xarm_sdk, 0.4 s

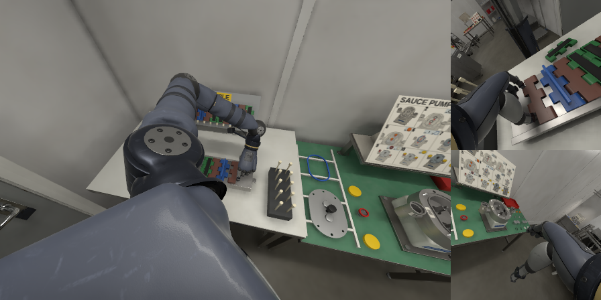R 477 -378 302, 26 0 -97, 97 -1 26, 96, tips 15 -12 123, 21 106 124, 4 106 125, -13 107 122, -28 104 102. L 320 338 55, -11 9 -99, 67 74 -1, 41, tips 15 -8 125, 15 -82 125, 6 -45 63, -10 -43 56, -22 -42 51. Base. Head 60 52. Camera 87 64 679, 31 53 -79, 87 -50 0
right.set_servo_cartesian([477.3, -377.7, 302.2, 165.0, -0.2, 89.7])
right.set_gripper_position(850)
right.move_thumb(14.9, -12.1, 123.1)
right.move_index(21.1, 105.7, 124.2)
right.move_middle(4.0, 106.3, 125.3)
right.move_ring(-12.5, 106.7, 121.6)
right.move_little(-28.1, 104.4, 102.2)
left.set_servo_cartesian([319.7, 338.3, 55.0, -179.3, -8.2, 138.0])
left.set_gripper_position(361)
left.move_thumb(15.0, -7.8, 124.5)
left.move_index(14.8, -82.5, 125.3)
left.move_middle(6.3, -44.7, 62.8)
left.move_ring(-10.1, -43.4, 55.7)
left.move_little(-21.8, -41.5, 50.8)
base.move(0.0, 0.0, 0.0)
head.move(60.1, 52.0)

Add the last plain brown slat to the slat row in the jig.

right.set_servo_cartesian([477.6, -376.7, 302.4, 165.0, -0.1, 89.7])
right.move_thumb(14.9, -12.0, 123.1)
right.move_index(21.1, 105.6, 124.3)
right.move_ring(-12.6, 106.7, 121.6)
left.set_servo_cartesian([311.3, 346.2, 53.6, -179.7, -8.1, 138.2])
left.set_gripper_position(230)
left.move_thumb(16.0, -24.9, 123.6)
left.move_index(17.0, -63.5, 123.1)
left.move_middle(6.3, -44.7, 62.7)
left.move_ring(-10.2, -43.6, 55.5)
left.move_little(-21.0, -40.7, 51.6)
